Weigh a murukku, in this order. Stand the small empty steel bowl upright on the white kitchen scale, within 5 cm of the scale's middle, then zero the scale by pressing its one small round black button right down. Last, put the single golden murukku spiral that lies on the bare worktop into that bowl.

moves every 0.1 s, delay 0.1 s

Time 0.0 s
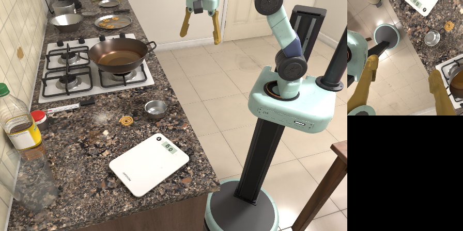C542 R519592443500600500412500548100e562559435

hold
R497507499500502501500
R491517499500506503460
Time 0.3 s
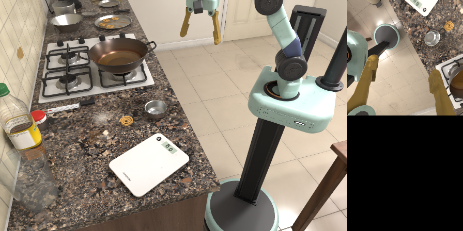C542 R518592443500600500413500548100e562559435

R486528498500510505460
R482535497500513507460
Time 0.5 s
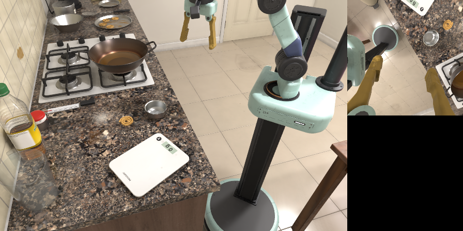C542 R516597443498600500415498553073e563558435

R480540497500515508479
R479541497500516508500
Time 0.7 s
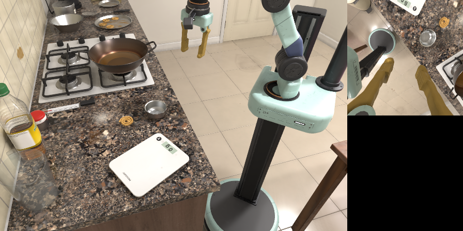C542 R512605442493600501421494561041e565557434

R479541497499516509500
R479541497498516509500
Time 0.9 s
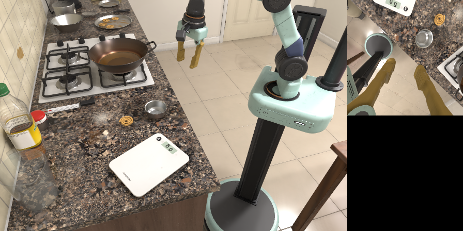C542 R508614441488599502430490570039e566557434

R479541497498516509500
R479541497497515509500
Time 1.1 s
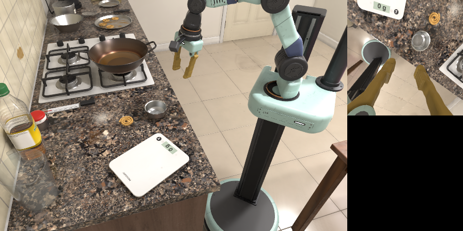C542 R503623441482598502439487578039e565557434

R479541497497515509500
R479540497496515509500
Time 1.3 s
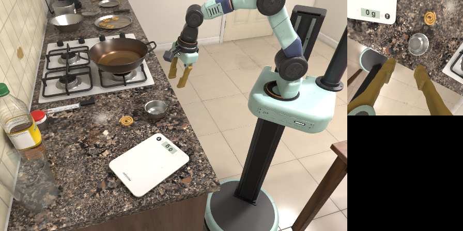C542 R499632440477597502449486585039e562559434

R479539497496515508500
R480537497496514508500
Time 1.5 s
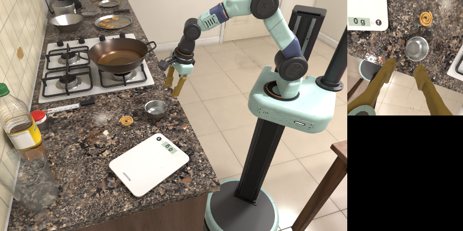C542 R495640440471596503459485590039e558561434

R483532497496512507500
R487526498496510506500
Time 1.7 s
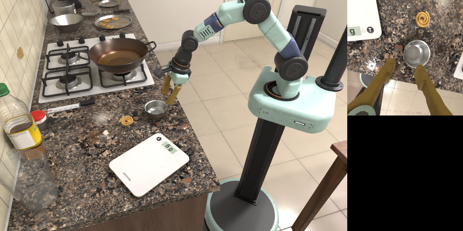C542 R491648439467594503469486594039e554564434

R492516499497507504500
R497507499
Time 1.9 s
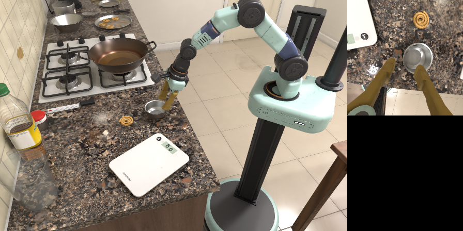C542 R488653439464593503476488596039e551567434

R499501500
hold
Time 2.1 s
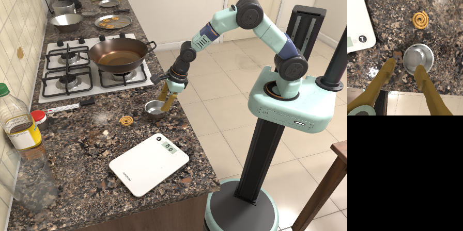C542 R488654439463593503477488597039e550568434

hold
R496509500
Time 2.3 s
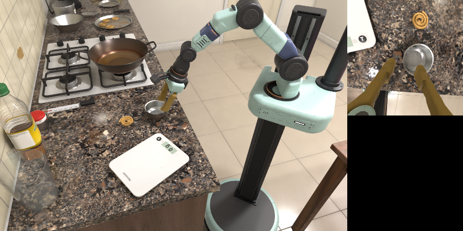C542 R488654439463593503477488597039e550568434

R491523500
R487530500
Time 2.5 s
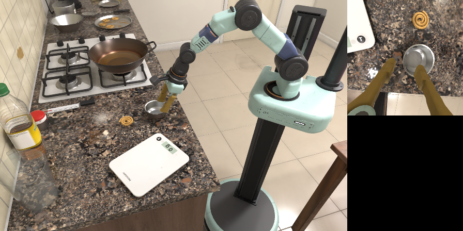C542 R487656439463593503477488597039e549569434

R488529501
R491522501
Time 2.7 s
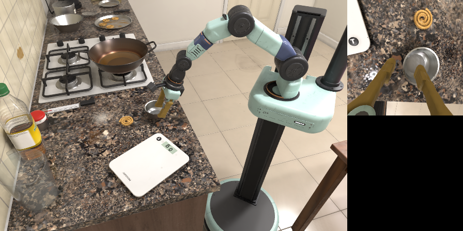C542 R484663439463593503477488597039e545574434

R494515500
R497508500
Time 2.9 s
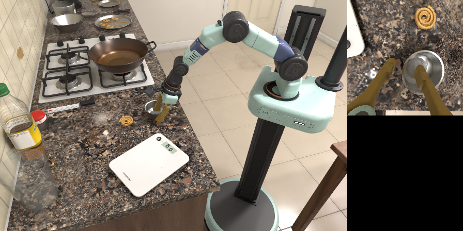C542 R482668439464593503477488597039e542578434

hold
hold
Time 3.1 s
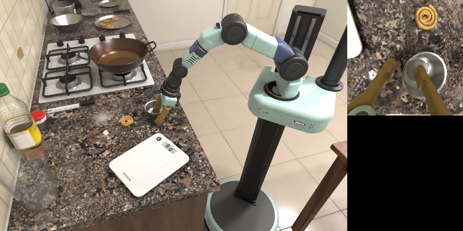C542 R482669439463593503477488597039e541580434

R500500500500500501460
R500500500
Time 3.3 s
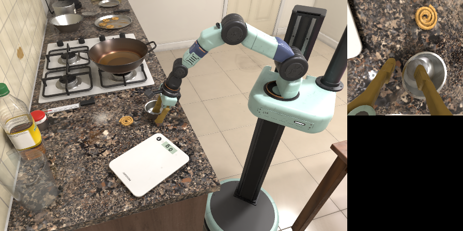C542 R482669439463593503477488597039e541580434

hold
hold
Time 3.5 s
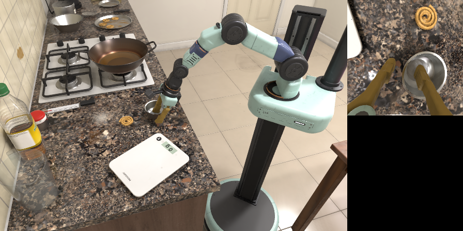C542 R482669439462593503477488597039e541580434

hold
hold
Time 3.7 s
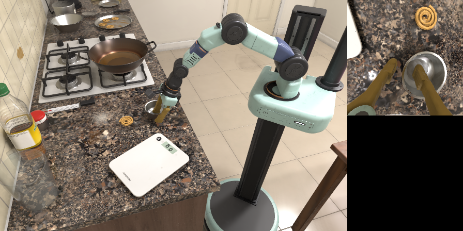C542 R482669439462593503477488597023e541580434

hold
hold
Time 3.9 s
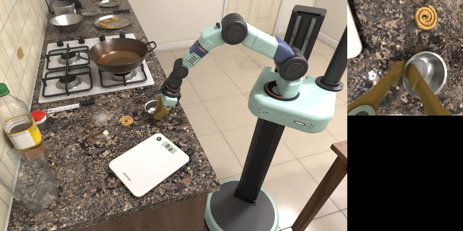C542 R482669439462593503477488597002e541580434

hold
hold
R500486499
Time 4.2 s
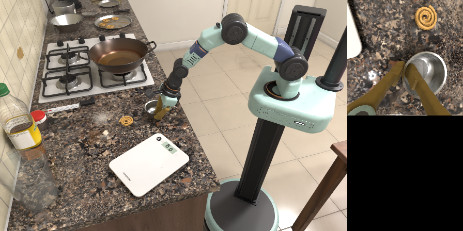C542 R482669439462593503477488597002e541580434

R500472496500499500500
R501467481500495499500
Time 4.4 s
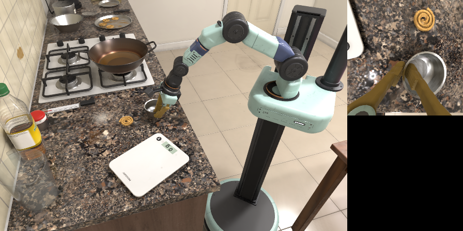C542 R482665439462593503477488597002e542578434

R502472465500490499500
R502483451500487500500
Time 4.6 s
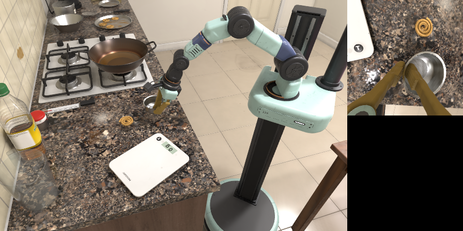C542 R482658434463593501473488595002e545574433

R503494444500485500500
R503499442500484500500
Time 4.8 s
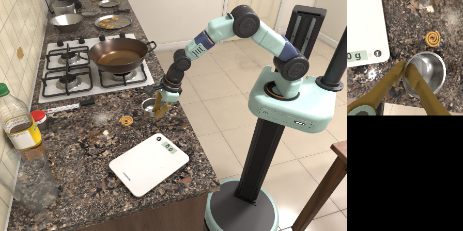C542 R482655423462593498464487592002e546572429

R503500442499484500500
R503501441498485500500
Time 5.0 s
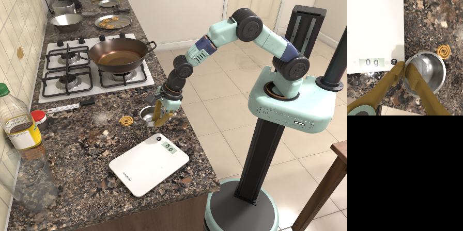C542 R483655411463593495453486587002e547572424

R503501442499485500500
R503502444499486500500
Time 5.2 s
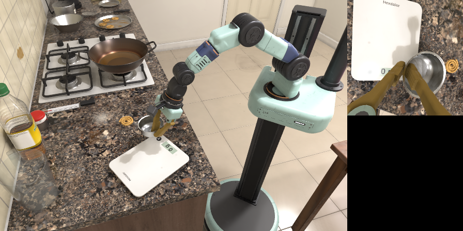C542 R483655399464593490445487582002e546574419

R503504449499487500500
R502510463499491500500
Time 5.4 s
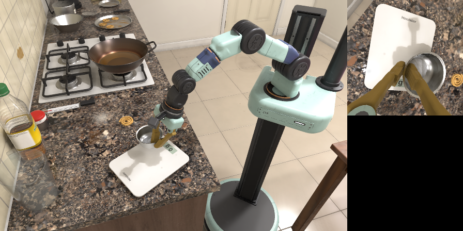C542 R484656388465593487437487576002e546577414

R501515478499494500500
R501512490
